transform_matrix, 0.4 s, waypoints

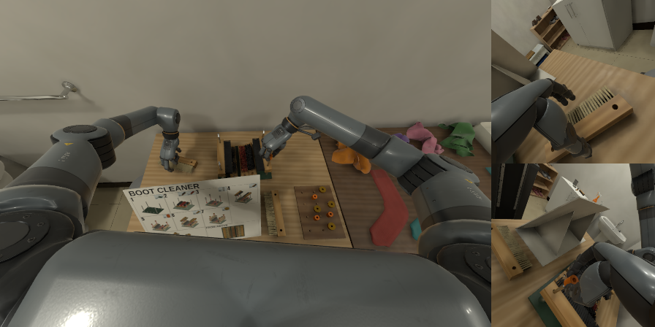R 489 -71 167, -2 6 -100, -51 86 7, 9, tips 17 34 122, 25 60 124, 6 59 124, -14 42 56. L 514 380 48, 10 -2 -99, 97 -21 10, 86, tips 17 5 124, 28 -98 125, 6 -98 125, -13 -40 67. Base. Head 4 60. Camera 117 5 740, 50 3 -87, 7 -100 0
right matrix: -0.858 -0.513 -0.020 0.489 -0.513 0.856 0.064 -0.071 -0.016 0.065 -0.998 0.167; gripper: 0.009; thumb: 0.017 0.034 0.122; index: 0.025 0.060 0.124; middle: 0.006 0.059 0.124; ring: -0.014 0.042 0.056
left matrix: 0.213 0.972 0.098 0.514 0.977 -0.211 -0.025 0.380 -0.003 0.101 -0.995 0.048; gripper: 0.086; thumb: 0.017 0.005 0.124; index: 0.028 -0.098 0.125; middle: 0.006 -0.098 0.125; ring: -0.013 -0.040 0.067
base: 0.000 0.000 0.000
head: 0.070 1.048

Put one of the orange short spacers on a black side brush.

right matrix: -0.858 -0.513 -0.020 0.489 -0.513 0.856 0.064 -0.071 -0.016 0.065 -0.998 0.144; gripper: 0.000; thumb: 0.021 0.058 0.112; index: 0.024 0.045 0.118; middle: 0.006 0.046 0.117; ring: -0.013 0.042 0.057
left matrix: 0.213 0.972 0.098 0.513 0.977 -0.212 -0.025 0.380 -0.004 0.101 -0.995 0.048; gripper: 0.087; thumb: 0.016 0.005 0.124; index: 0.028 -0.099 0.125; middle: 0.006 -0.099 0.125; ring: -0.013 -0.040 0.066
base: 0.000 0.000 -0.001
